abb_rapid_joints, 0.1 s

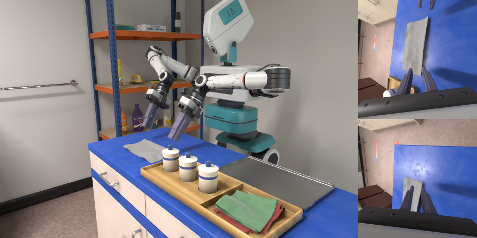R joints 128 35 -126 124 -108 53 2, 499 -115 76, 56 13 -82, -83 -2 -56, 24. L joints 104 40 -100 122 -113 72 12, 500 99 70, 53 -13 -84, -83 -28 -48, 32. Torso joints 219. Base. Camera 1114 934 404, -59 -77 -24, -79 61 -1
T_ROB_R: MoveAbsJ [127.7,35.4,-125.8,124.1,-108.1,53.5,1.6], vmax, fine, tool0;
T_ROB_R: g_MoveTo 23.9;
T_ROB_L: MoveAbsJ [104.5,39.9,-100.2,121.9,-113.0,71.7,11.7], vmax, fine, tool0;
T_ROB_L: g_MoveTo 31.8;
Set_torso [218.9];
Set_base [0.0,0.0,0.0];

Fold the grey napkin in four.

T_ROB_R: MoveAbsJ [129.8,37.0,-125.4,123.7,-103.0,54.6,-3.0], vmax, fine, tool0;
T_ROB_L: MoveAbsJ [104.9,37.1,-98.1,118.6,-108.3,74.7,16.9], vmax, fine, tool0;
T_ROB_L: g_MoveTo 33.3;
Set_base [0.1,0.0,0.0];
